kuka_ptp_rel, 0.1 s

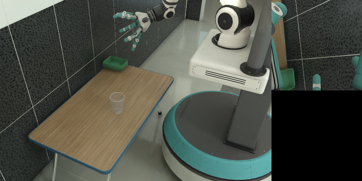R joints 26 30 130 104 64 -79, 587 -11 630, 70 63 -34, 70 -70 16, 146, tips 0 -81 147, 113 -36 129, 47 65 147, -47 65 147, -113 -36 129. Torso joints 328. Camera -53 1093 1200, 36 -71 -60, -89 -45 0

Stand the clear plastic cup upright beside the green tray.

PTP_REL {A1 -1.75, A2 -0.23, A3 1.21, A4 -0.08, A5 -3.50, A6 0.83}
GRIP(138.5)
SET_thumb({thumb_x 0.0, thumb_y 4.9, thumb_z 1.0})
SET_index({index_x -1.1, index_y 0.9, index_z 2.2})
SET_middle({middle_x -3.9, middle_y -5.2, middle_z 1.6})
SET_ring({ring_x 3.9, ring_y -5.2, ring_z 1.6})
SET_little({little_x 1.1, little_y 0.9, little_z 2.2})
